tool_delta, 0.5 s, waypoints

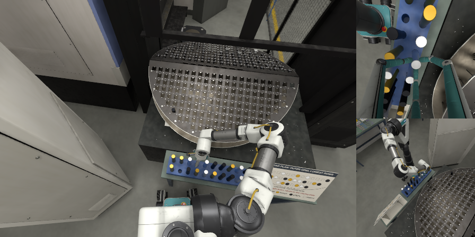R 139 1214 321, 0 100 0, 41 0 91, 21, tips 0 -16 197, 15 10 199, -14 9 199. Base. Camera 1366, 0 88 48, 100 0 0

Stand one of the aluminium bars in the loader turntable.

R509515378500500500538t500539482i450469467m550471467 B500500500
